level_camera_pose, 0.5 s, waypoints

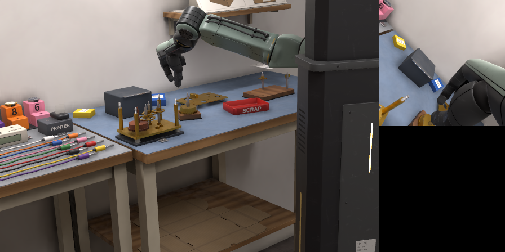R -61 365 1716, 9 92 37, -53 -27 81, 6, tips 20 38 149, 21 74 150, 8 53 90, -13 49 80. Base. Camera 510, -1 29 96, 100 4 0
R485591679509592537447473581006t500500500i500500500m500500500r500500500 B500500500

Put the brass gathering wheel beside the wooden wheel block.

R473597660523593528452485586006m500500499
